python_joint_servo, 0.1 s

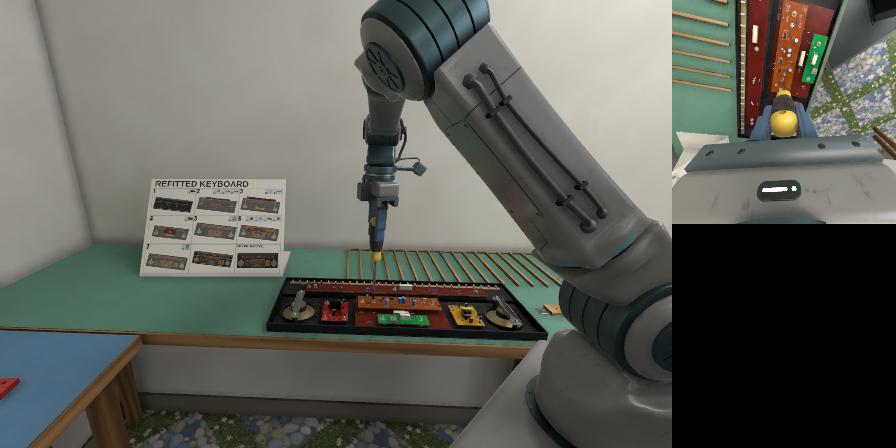R joints -48 41 -81 110 45 71 70, 502 -61 203, 0 3 -100, -88 47 1, 31. Torso joints 493. Base. Camera 45 465 445, 71 -63 -30, -66 -75 1
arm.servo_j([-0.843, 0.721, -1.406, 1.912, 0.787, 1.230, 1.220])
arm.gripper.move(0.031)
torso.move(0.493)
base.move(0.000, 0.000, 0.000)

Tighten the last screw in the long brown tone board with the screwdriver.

arm.servo_j([-0.811, 0.611, -1.290, 1.913, 0.666, 1.148, 0.775])
arm.gripper.move(0.022)
